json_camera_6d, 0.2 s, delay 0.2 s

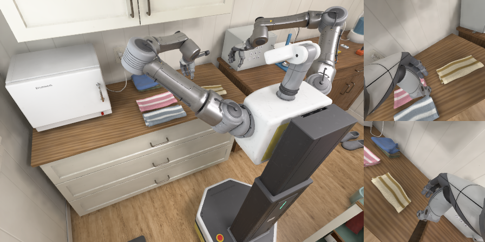R 331 -361 1329, -3 70 71, -60 -58 55, 49, tips 13 18 134, 25 83 135, 7 83 135, -11 84 131. L 49 -265 1227, 16 69 70, 35 63 -69, 32, tips 15 -26 134, 25 -74 136, 7 -75 135, -11 -75 131. Base. Camera 1375, 3 -71 -71
{"right": {"position": [0.331, -0.361, 1.329], "rotation": [-0.802, 0.406, -0.437, -0.596, -0.582, 0.553], "gripper": 0.049, "thumb": [0.013, 0.018, 0.134], "index": [0.025, 0.083, 0.135], "middle": [0.007, 0.083, 0.135], "ring": [-0.011, 0.084, 0.131]}, "left": {"position": [0.049, -0.265, 1.227], "rotation": [0.923, -0.356, 0.145, 0.351, 0.628, -0.694], "gripper": 0.032, "thumb": [0.015, -0.026, 0.134], "index": [0.025, -0.074, 0.136], "middle": [0.007, -0.075, 0.135], "ring": [-0.011, -0.075, 0.131]}, "base": [0.000, 0.000, 0.000]}

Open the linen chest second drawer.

{"right": {"position": [0.331, -0.361, 1.329], "rotation": [-0.803, 0.406, -0.437, -0.596, -0.582, 0.553], "gripper": 0.048, "thumb": [0.013, 0.018, 0.134], "index": [0.024, 0.083, 0.136], "middle": [0.007, 0.083, 0.135], "ring": [-0.011, 0.084, 0.131]}, "left": {"position": [0.062, -0.259, 1.228], "rotation": [0.625, -0.757, 0.190, 0.631, 0.347, -0.694], "gripper": 0.032, "thumb": [0.014, -0.025, 0.134], "index": [0.025, -0.074, 0.136], "middle": [0.007, -0.074, 0.135], "ring": [-0.011, -0.075, 0.131]}, "base": [0.000, 0.000, 0.000]}
